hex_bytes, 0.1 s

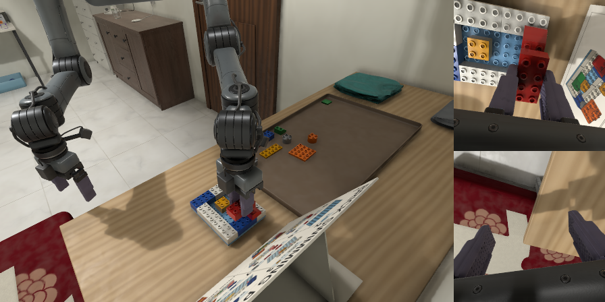R -442 481 493, -1 100 0, 91 1 -41, 94. L -3 471 405, 0 100 1, 64 0 -77, 30. Base. Camera 560, -5 61 79, 100 7 0

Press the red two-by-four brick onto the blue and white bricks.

8008008008008008000007D280282A800800800C2D800800800
